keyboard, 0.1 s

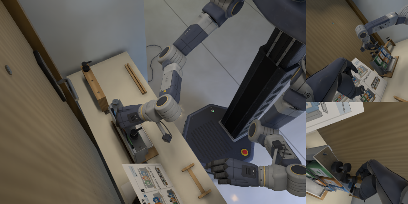R -113 842 413, -27 79 55, -90 0 -44, 20, tips 9 23 124, 15 73 125, 6 44 74, -10 41 66, -22 39 60. L 193 806 203, -57 82 10, 80 58 -16, 26, tips 15 -18 125, 15 -76 125, 6 -43 74, -10 -40 66, -21 -39 60. Base. Camera 1058, -1 87 50, 100 1 0

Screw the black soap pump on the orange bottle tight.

R> s1 z7 thumb 2 -1 0
